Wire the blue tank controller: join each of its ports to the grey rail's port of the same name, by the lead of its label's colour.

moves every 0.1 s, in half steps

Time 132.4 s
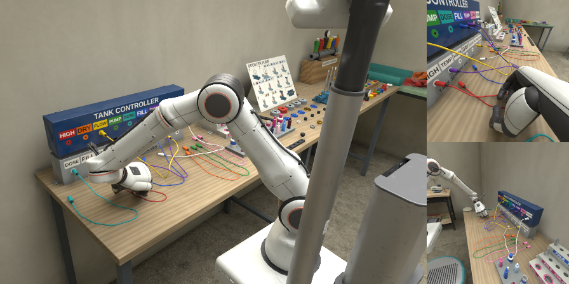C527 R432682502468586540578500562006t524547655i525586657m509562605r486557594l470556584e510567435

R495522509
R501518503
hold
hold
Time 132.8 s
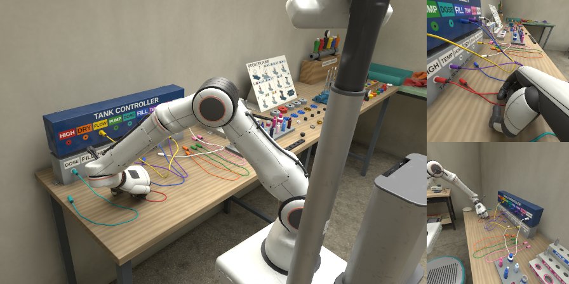C527 R431685503467585540578500562005t524547654i525586657m509562605r486557594l470556584e507569436

hold
Rt500504500i500495500
hold
Rt500504500i501495500
Rt500503500i501495500
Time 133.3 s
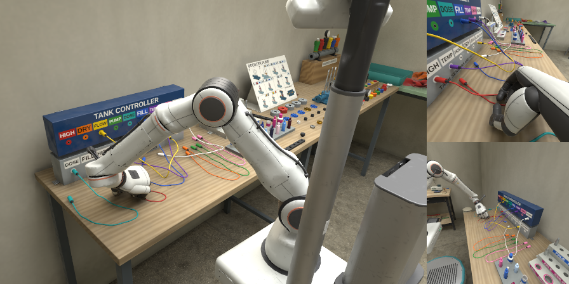C527 R431685503467585540578500562000t525551654i526581657m509562605r486557594l470556584e507569436

Ri500495500
Rt499503500i500495500
Rt499503500i500495500
Rt499503501i500495500
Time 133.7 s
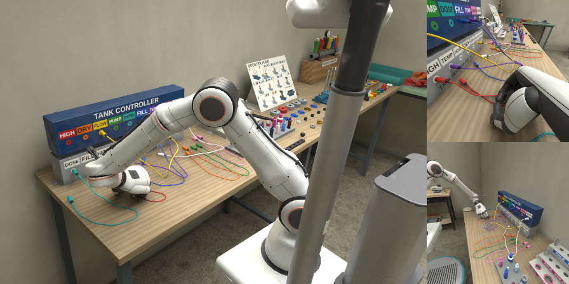C527 R431685503467585540578500562000t525554654i526576657m509562605r486557594l470556584e507569436

R503502499t500504500i501495499
Ri501495499
Rt499504500
R504502501t499500500i500499499
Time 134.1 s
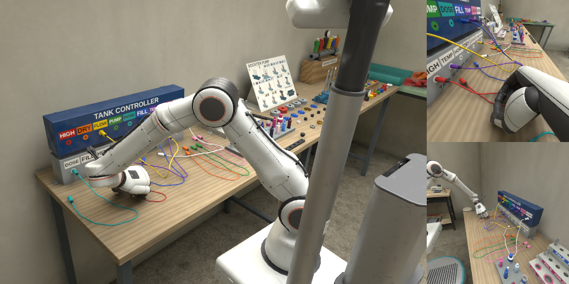C527 R431685503467585540578500563000t525556655i527573658m509562605r486557594l470556584e507569436

Rt499502499i500496498m500500499r500500499
Rt500505497i501494496m500500496r500500496l500500497
Rt500508496i501492495m500500495l501500496
Rm500500495r500500496l501501496
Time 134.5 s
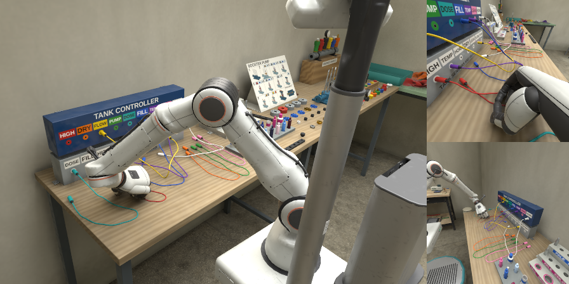C527 R431686503467585540578500563000t525556654i527573657m509562601r486557590l470556581e507569436

Rt500508497m500500495r500500496l501501496
Rm500500496r500500496
Rm500500496r499501496l500501497
Rm500500496r499501496l500501497
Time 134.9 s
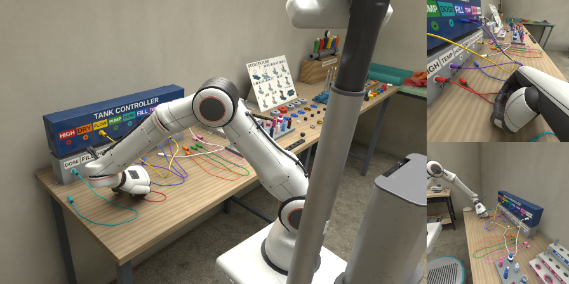C527 R431685503467585540578500563000t525556654i527573657m509562595r486558585l470558577e507569436

Rm500500496r500501496l500501497
Rm500500496r500501496l500501497
R504498500500502500500m500501496l500501497
R503492499500506500500r499502498
